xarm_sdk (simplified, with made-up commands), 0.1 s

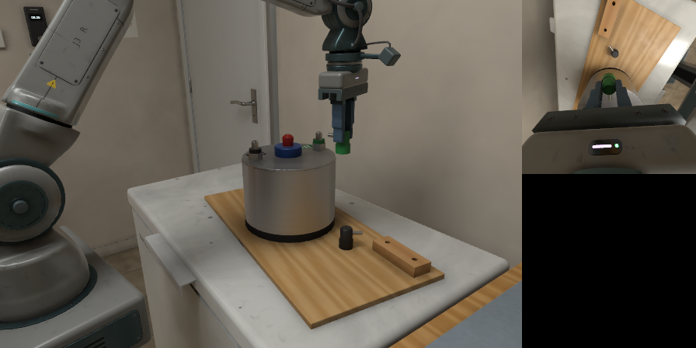R 584 -187 242, 1 0 -100, -99 -12 -1, 23. Camera -22 -591 416, 65 69 -33, 72 -70 -4
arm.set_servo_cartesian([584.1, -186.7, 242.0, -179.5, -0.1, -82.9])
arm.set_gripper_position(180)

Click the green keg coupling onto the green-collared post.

arm.set_servo_cartesian([607.0, -150.3, 268.1, -179.6, -0.1, -62.2])
arm.set_gripper_position(2)
